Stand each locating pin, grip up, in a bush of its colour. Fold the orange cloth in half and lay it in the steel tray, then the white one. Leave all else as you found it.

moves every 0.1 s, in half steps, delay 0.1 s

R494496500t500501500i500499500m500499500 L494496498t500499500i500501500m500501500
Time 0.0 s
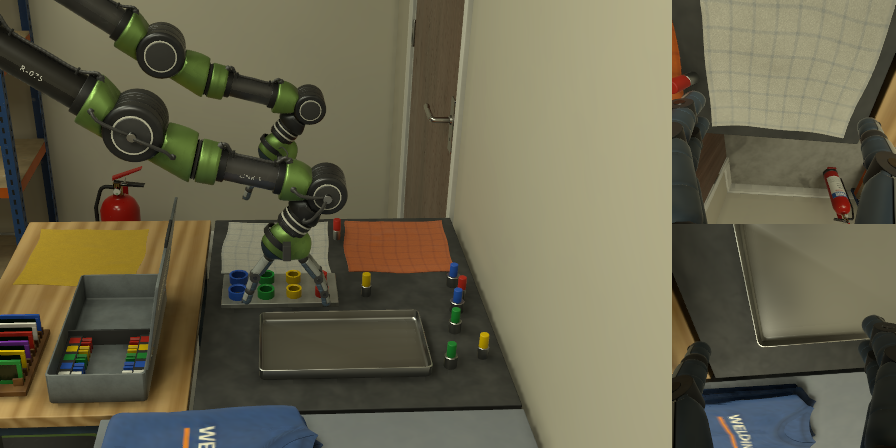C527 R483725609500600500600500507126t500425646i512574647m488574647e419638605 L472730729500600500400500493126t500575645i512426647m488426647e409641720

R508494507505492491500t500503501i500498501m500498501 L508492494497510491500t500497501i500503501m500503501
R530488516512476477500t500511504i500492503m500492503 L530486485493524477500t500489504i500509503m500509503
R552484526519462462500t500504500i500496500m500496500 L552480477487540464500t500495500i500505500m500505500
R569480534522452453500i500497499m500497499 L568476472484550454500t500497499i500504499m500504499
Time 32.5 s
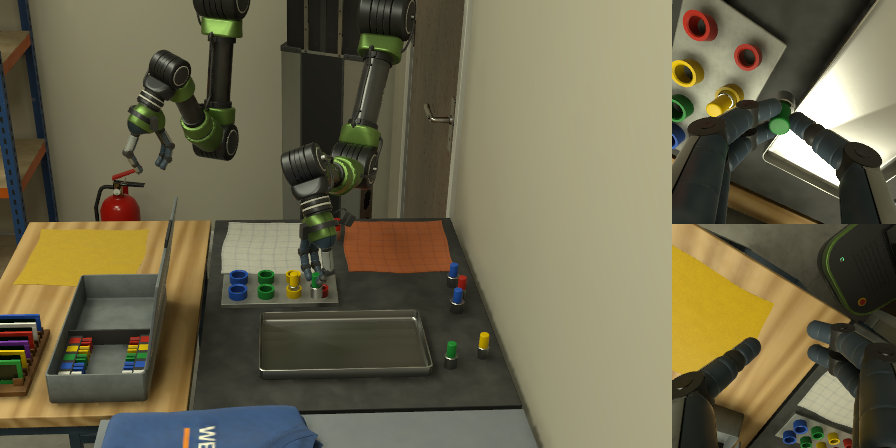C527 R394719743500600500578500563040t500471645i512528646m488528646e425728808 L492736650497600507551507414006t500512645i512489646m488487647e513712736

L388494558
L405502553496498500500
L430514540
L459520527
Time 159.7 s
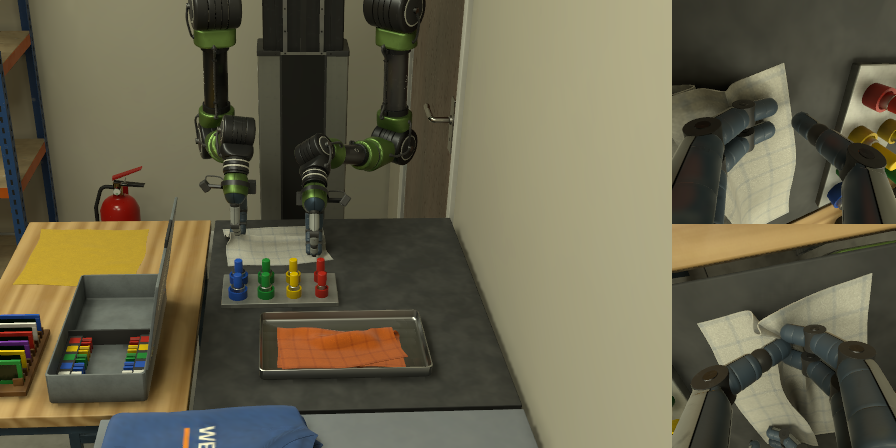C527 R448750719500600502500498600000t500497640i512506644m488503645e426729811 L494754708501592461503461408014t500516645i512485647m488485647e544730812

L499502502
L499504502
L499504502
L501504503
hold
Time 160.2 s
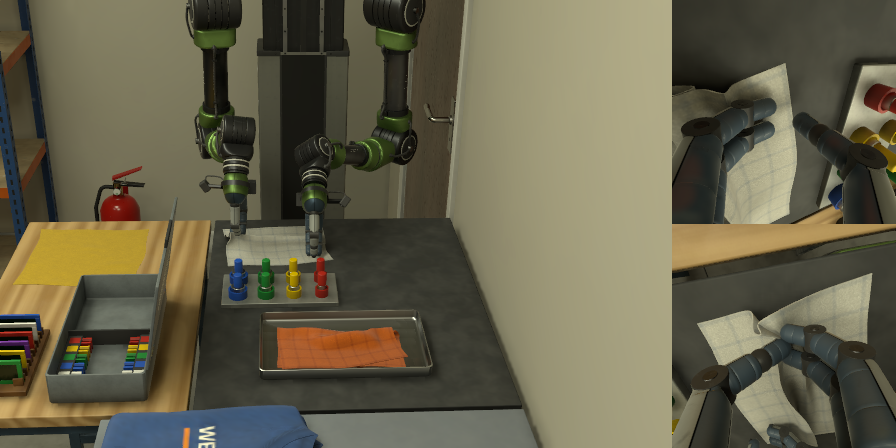C527 R448750720500600502500498600000t500497640i512506644m488503645e426729811 L494755708501592461503461408014t500516645i512485647m488485647e544730812

L501502503
L499502502
hold
L499502502
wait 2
Li500499501
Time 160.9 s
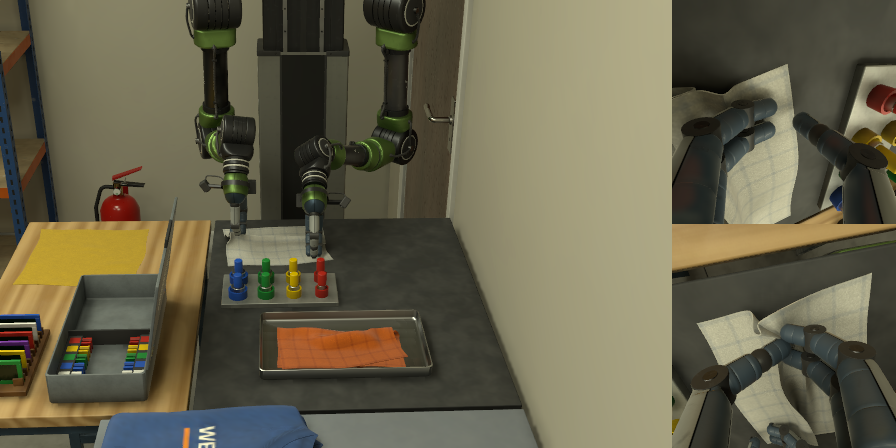C527 R448750720500600501500499600000t500497640i512506644m488503645e426729811 L494756708501592461503461408013t500516645i512486646m488486646e544730813

L500504500
hold
hold
L500504500i500498501m500498501
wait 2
L500506500i500497501
Lm500497501
Li500497502
hold
Li500496502
Lm500496501
hold
L501504498
L501504490500502500500i500495502m500496502
L501504479m500496502
L500504468
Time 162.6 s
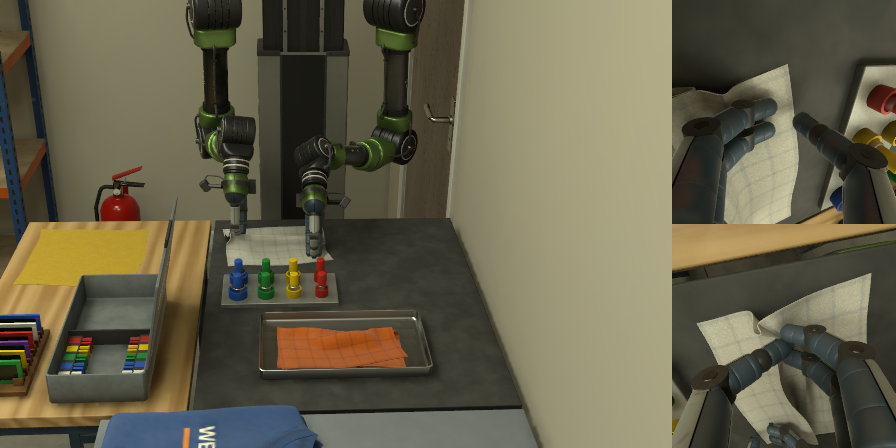C527 R448750720500600501500499600000t500497640i512506644m488503645e426729811 L494755708501592461503461408014t500516645i512485646m488485646e544730812

L501506458
L500506454i500499501
L500506454
L501506465i500500501m500500501
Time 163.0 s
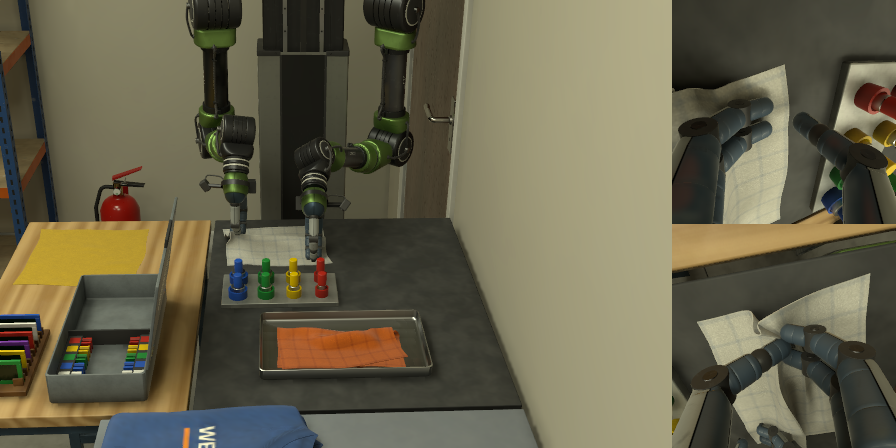C527 R448750720500600501500499600000t500497640i512506644m488503645e426729812 L493755703501592462502462408017t500516645i512482647m488483647e541730809

Li500501501m500501500
hold
L501506496i500502500m500502499
hold
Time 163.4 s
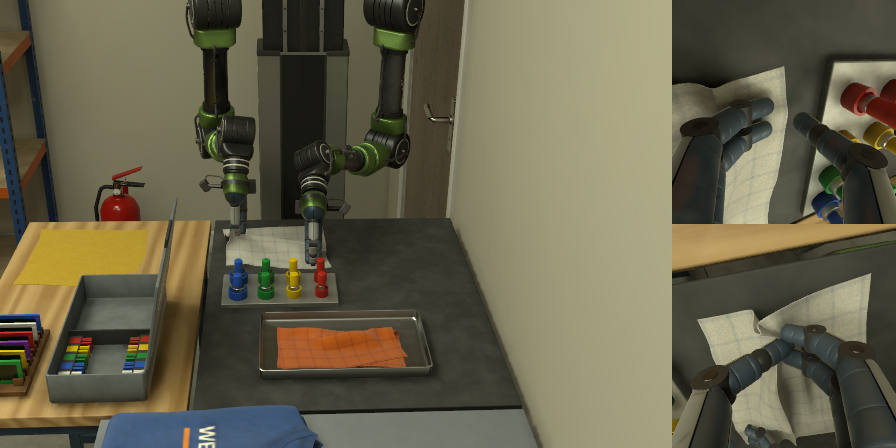C527 R448750720500600501500499600000t500497640i512506644m488503645e426729811 L493755699501592462502462408016t500516645i512483647m488483647e539730806

Lm500502500
L501502498i500501500
L500494500
L499480502t500502500i500498500m500498500
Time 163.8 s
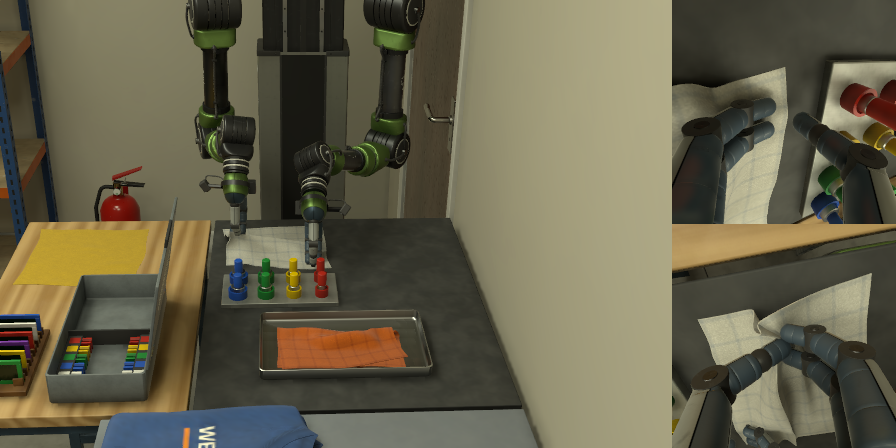C527 R448750720500600501500499600000t500497640i512506644m488503645e426729811 L494755698501592461502461408014t500516645i512485647m488485647e539730806

L499468515510500501500t500505500i500495500m500495500
L500462532523500501500t500502500i500498500m500498500
L500466551535500501500t500506500i500493500m500493500
L499472567540500500500t500502500i500498500m500498500
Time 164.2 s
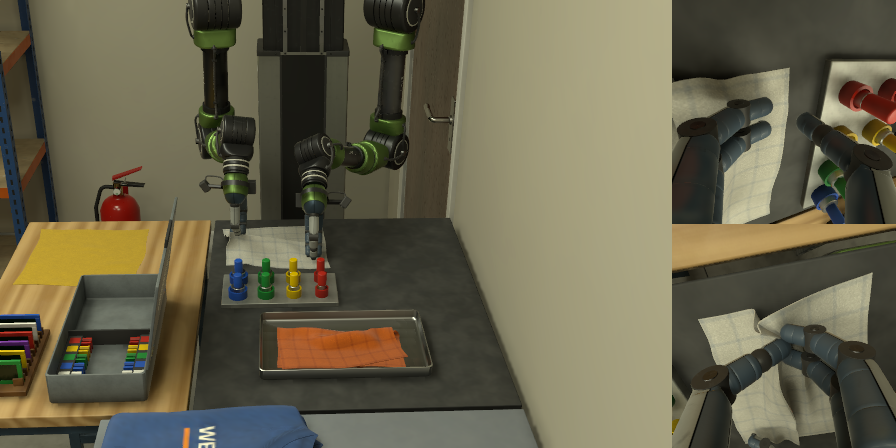C527 R448750719500600502500498600000t500497640i512506644m488503645e426729811 L494751701501595468502468405020t500520645i512482647m488482647e538730805

L498482582544500502500t500507500i500493500m500493500
L497492592544500502500t500502500i500498500m500498500
L497508579535500501500t500504500i500495500m500495500
L499524554523500499500
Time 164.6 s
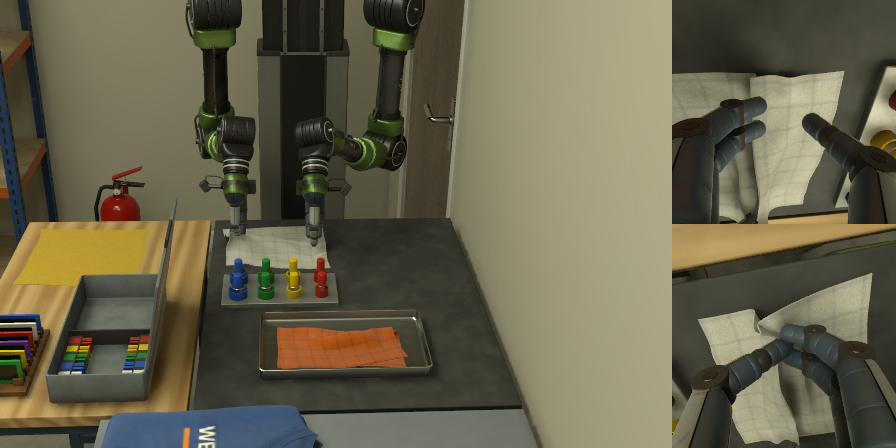C527 R448750719500600502500498600000t500497640i512506644m488503645e426729811 L493748715500600492503492400031t500525646i512477647m488477647e537730802

L501526530513498500500
hold
Lt500501500
L501502503
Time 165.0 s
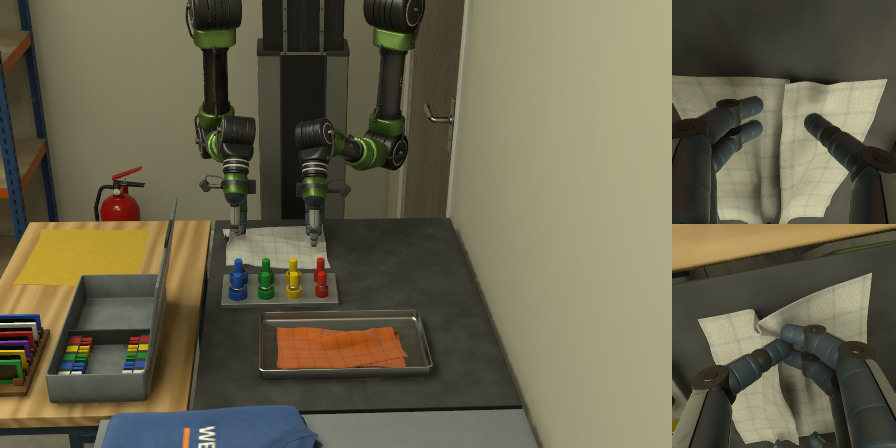C527 R448750719500600502500498600000t500497640i512506644m488503645e426729811 L493752721500600500503500400036t500527646i512474647m488474647e537730804

hold
hold
L499502508503502499500t500502500i500498500m500498500
L499506515
L499516515
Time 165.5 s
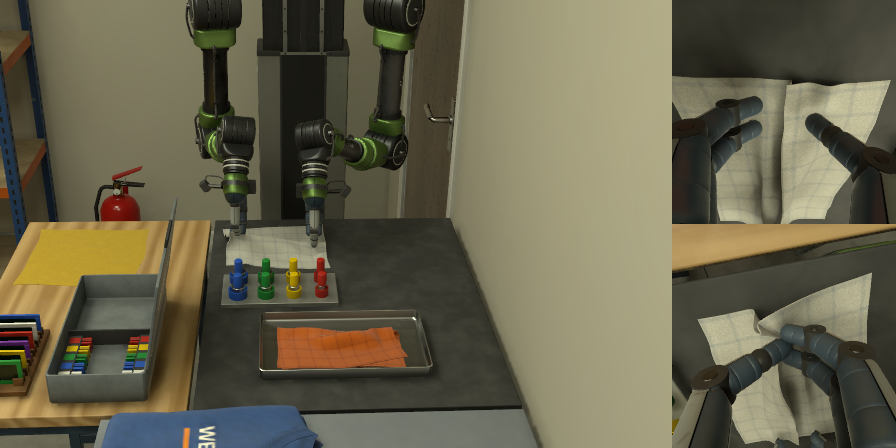C527 R448750720500600501500499600000t500497640i512506644m488503645e426729812 L493752721500600501503501400038t500528646i512473647m488473647e538730804

L501522509
L501520504
hold
hold
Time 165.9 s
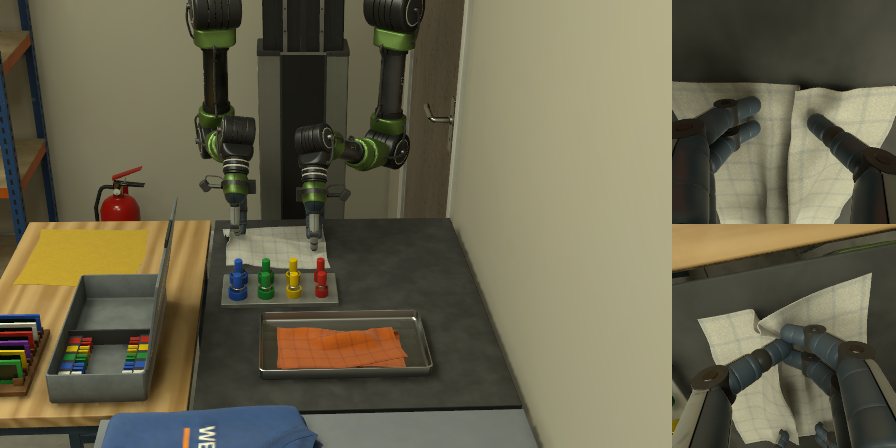C527 R448750720500600501500499600000t500497640i512506644m488503645e426729812 L493755723500600501503501400040t500529646i512472647m488472647e539730805

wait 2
L499500502
L499504502
L499508502
L501510503
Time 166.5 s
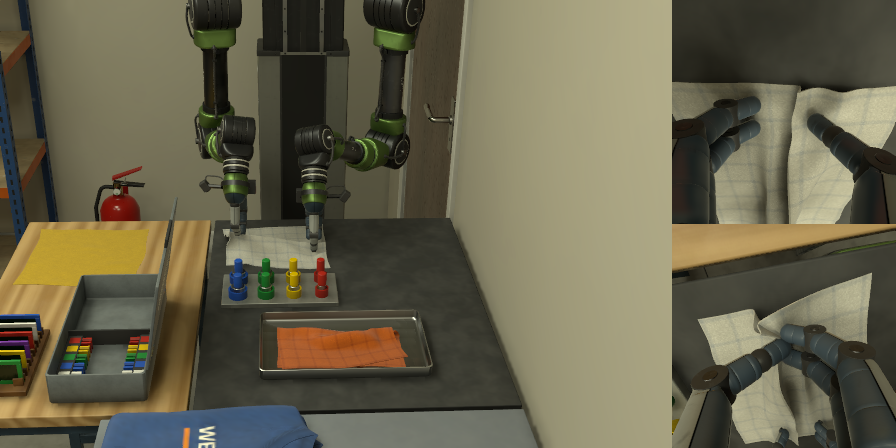C527 R448750720500600501500499600000t500497640i512506644m488503645e426729812 L493756722500600501503501400040t500529646i512472647m488472647e539730806

L501510503
Lm500500499
hold
L501508503
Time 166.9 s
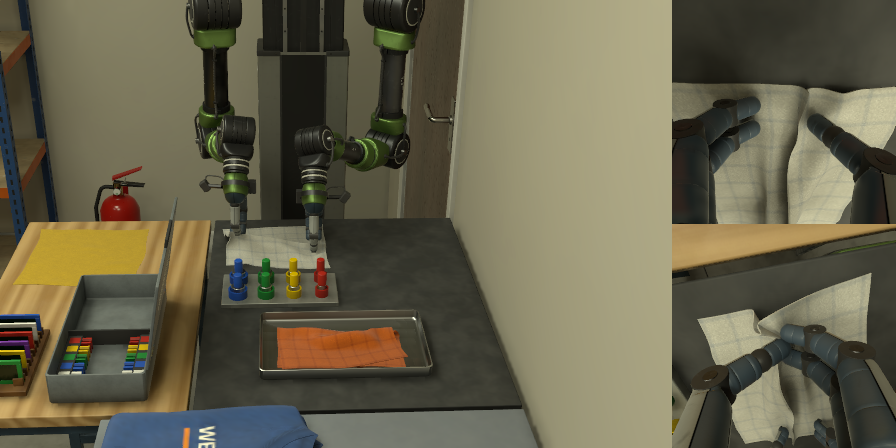C527 R448750720500600501500499600000t500497640i512506644m488503645e426729811 L493756722500600501503501400040t500529645i512472647m488472646e539730806

Li500501500
L501506503
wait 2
Lt500492500i500509500m500507500
Lt500495499i500504499m500503500
L501508503t500483494i500514496m500512497
Lt500472488i500524492m500520493
Lt500473487i500526491m500521492
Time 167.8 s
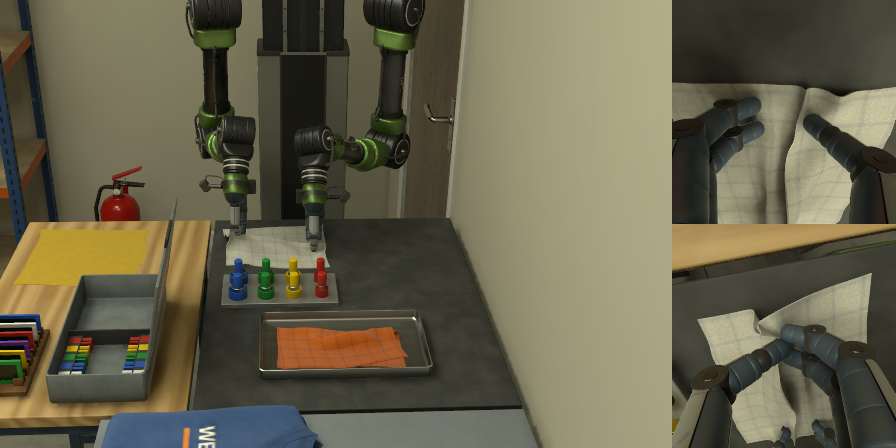C527 R448750720500600501500499600000t500497640i512506644m488503645e426729811 L493757723500600501503501400024t500519643i512475645m488480645e539730806

Lt500481492i500520494m500517495
Lt500490497i500512497m500511497
Lt500493499i500509498m500509498
Lt500492498i500511497m500510497
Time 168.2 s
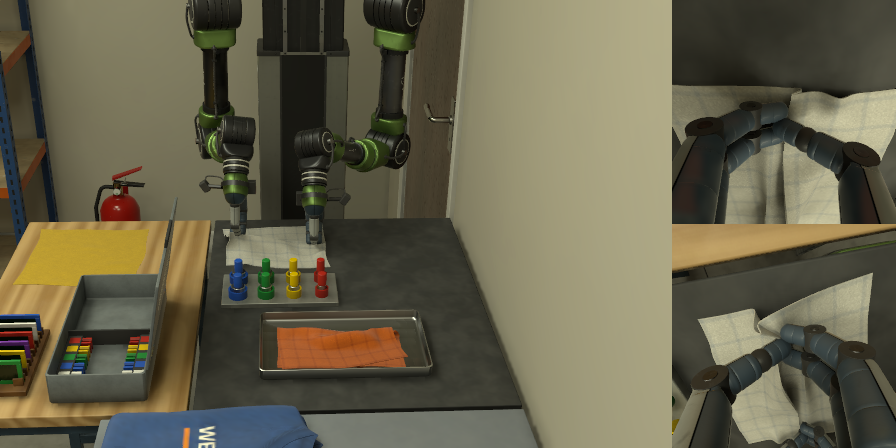C527 R448750719500600502500498600000t500497640i512506644m488503645e426729811 L493758722500600501503501400000t500500636i512495641m488495641e539730806

Lt500512510i500494506m500494506
Lt500511509i500495505m500495505
Lt500508507i500497504m500497504
Lt500502503i500500502m500500502
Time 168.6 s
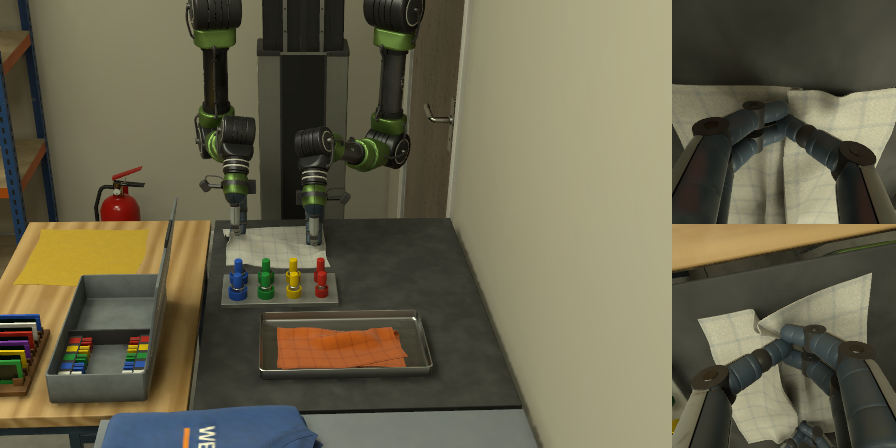C527 R448750720500600502500498600000t500497640i512506644m488503645e426729811 L493757722500600501503501400000t500505642i512495644m488494644e539730806

Lt500500503i500501502m500502502
Lt500499502i500502501m500503501
L501508503t500498502i500503501m500504501
Lt500497501i500505500m500505500
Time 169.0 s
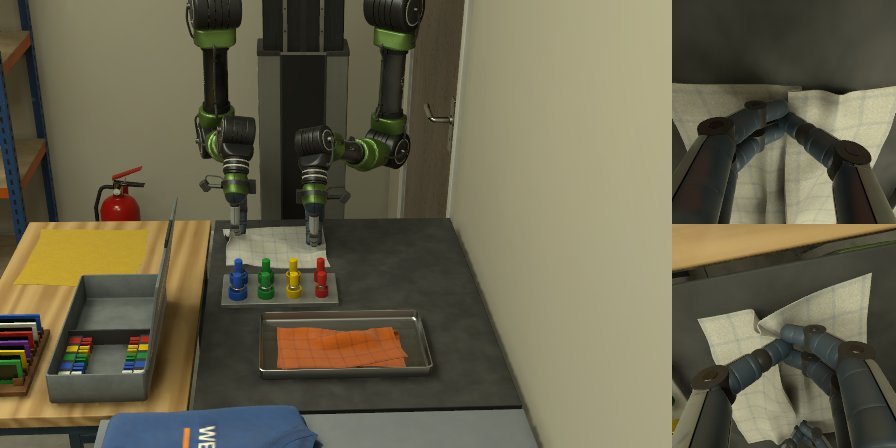C527 R448750720500600501500499600000t500497640i512506644m488503645e426729811 L493756722500600501502501400000t500504645i512495646m488494647e539730806

Lt500494497i500506497m500507497
L501510503t500482489i500516492m500517491
Lt500472481i500524486m500525486
Lt500473481i500524486m500525486
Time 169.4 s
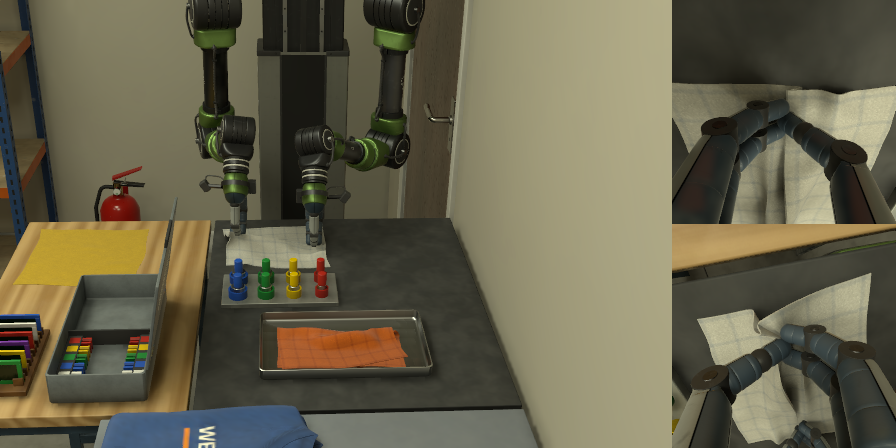C527 R448750720500600501500499600000t500497640i512506644m488503645e426729812 L493757723500600501502501400000t500501644i512497646m488497646e539730806

Lt500475483
Li500522488
Lt500478485
hold
Lm500520488
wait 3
L500504500
L500496500
L501488498t500479485i500521488
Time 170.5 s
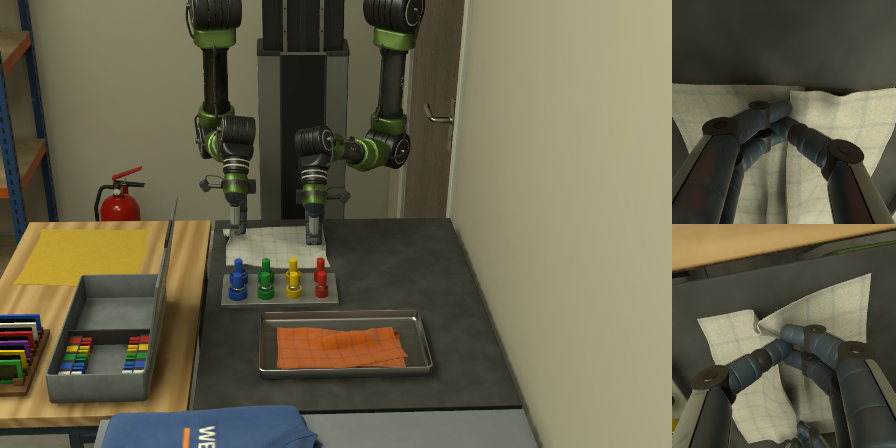C527 R448750720500600501500499600000t500497640i512506644m488503645e426729811 L493757723500600501503501400000t500497642i512498645m488500645e539730806

L501480498t500488492i500512493m500511493
L501476498t500499499i500503498m500502498
L500480500t500517503i500486501m500486501
Lt500523503i500480501m500477501
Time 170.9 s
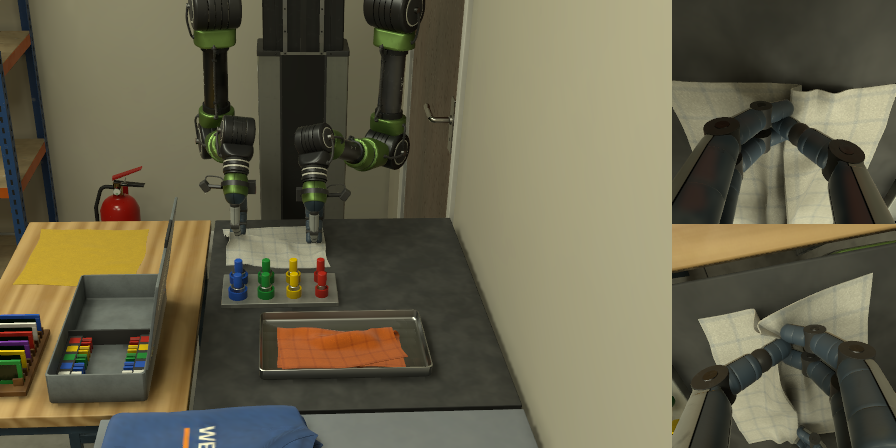C527 R448750719500600502500498600000t500497640i512506644m488503645e426729811 L493754722500600501503501400000t500498642i512499645m488499645e538730805

Lt500528503i500475501m500479501
Lt500523502i500480501m500480501
hold
hold
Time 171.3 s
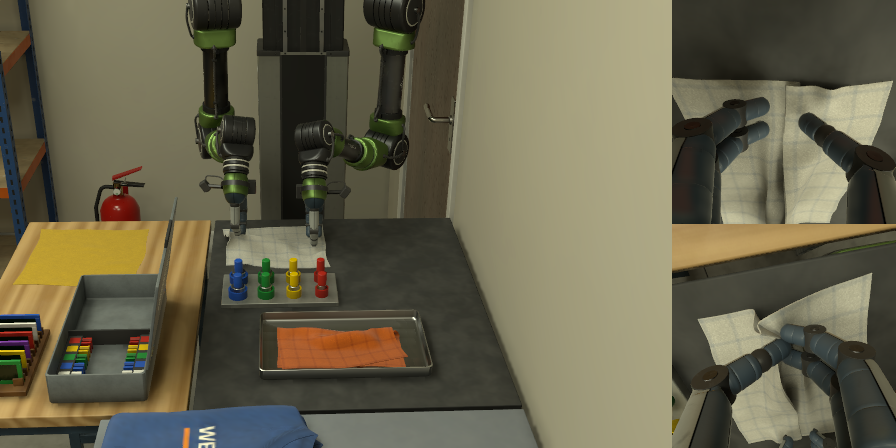C527 R448750719500600502500498600000t500497640i512506644m488503645e426729811 L493753722500600501503501400030t500525645i512476646m488478646e538730804

Lm500497500
L499500502
L499506502
L499514502
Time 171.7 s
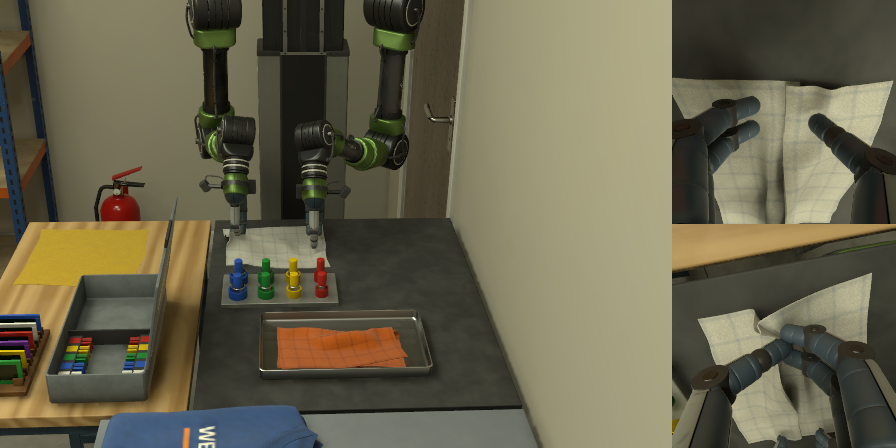C527 R448750720500600501500499600000t500497640i512506644m488503645e426729812 L493753722500600501503501400042t500530646i512471646m488471646e538730804

L501518503
L501518503
hold
hold
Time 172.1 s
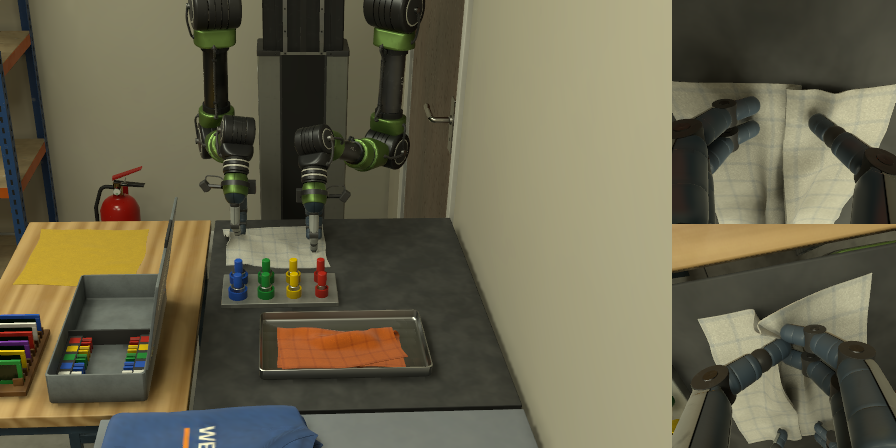C527 R448750720500600502500498600000t500497640i512506644m488503645e426729812 L493756722500600501502501400042t500530646i512471646m488471646e539730805

L499502502
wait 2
L501502503
L501502503499500502500
L501504503
hold
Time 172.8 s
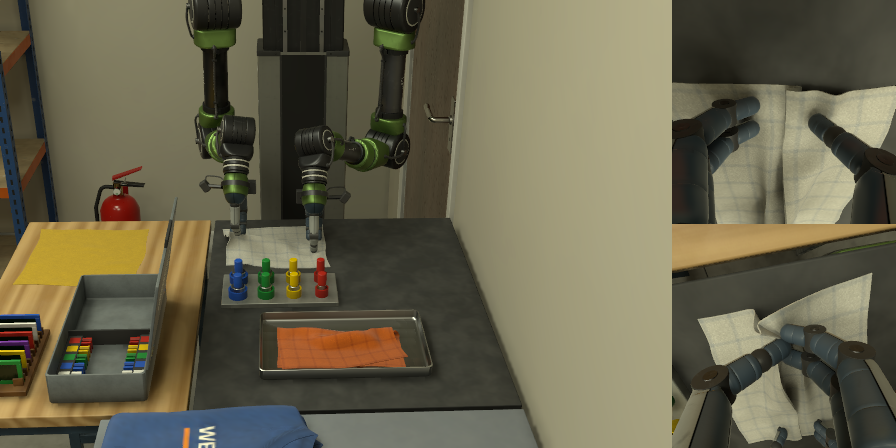C527 R448750720500600502500498600000t500497640i512506644m488503645e426729811 L493756722500600501503501400042t500530645i512471646m488471646e539730806

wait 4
L499506502
Li500499501
L499504502
hold
hold
L499506502t500493500i500507500m500507500
L499508502t500496499i500503499m500503499
L499510502t500484495i500513497m500512497
